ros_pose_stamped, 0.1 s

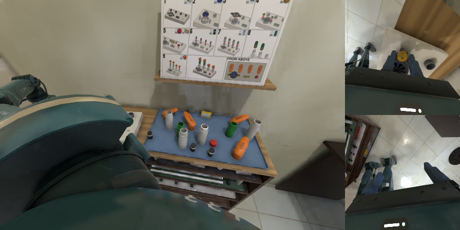R 282 -361 257, 0 0 -100, 0 -100 0, 110. L -70 796 96, 0 0 -100, 59 81 0, 35. Base. Head 49 41. Camera 84 64 532, 49 57 -66, 76 -65 0
right_pose: {position: {x: 0.2824, y: -0.3614, z: 0.2571}, orientation: {x: -1.000, y: 0.000, z: 0.000, w: 0.000}}
right_gripper: {position: 0.1100}
left_pose: {position: {x: -0.0703, y: 0.7959, z: 0.0955}, orientation: {x: 0.311, y: 0.950, z: 0.000, w: 0.002}}
left_gripper: {position: 0.0345}
base: {forward: 0.0000, left: 0.0000, turn_left: 0.000}
head: {pan: 0.862, tilt: 0.720}

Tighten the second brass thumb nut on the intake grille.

right_pose: {position: {x: 0.2822, y: -0.3615, z: 0.2571}, orientation: {x: -1.000, y: 0.000, z: 0.000, w: 0.000}}
left_pose: {position: {x: -0.0696, y: 0.7952, z: 0.0955}, orientation: {x: 0.068, y: 0.998, z: 0.000, w: 0.002}}
head: {pan: 0.860, tilt: 0.720}
